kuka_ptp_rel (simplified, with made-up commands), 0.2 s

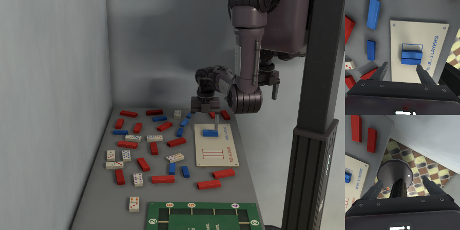R joints -58 -8 9 134 -14 -75 32, 165 -244 106, 0 0 -100, -49 -87 0, 110. L joints -4 5 -51 92 39 -88 130, 306 9 45, -2 5 -100, -88 -48 0, 79. Torso joints 860. Base. Camera -407 1426 813, 47 -78 -41, -85 -52 0

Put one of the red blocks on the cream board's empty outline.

L: PTP_REL {A1 -0.34, A2 -0.41, A3 8.37, A4 0.50, A5 -3.59, A6 0.08, A7 -6.52}
L: GRIP(89.7)
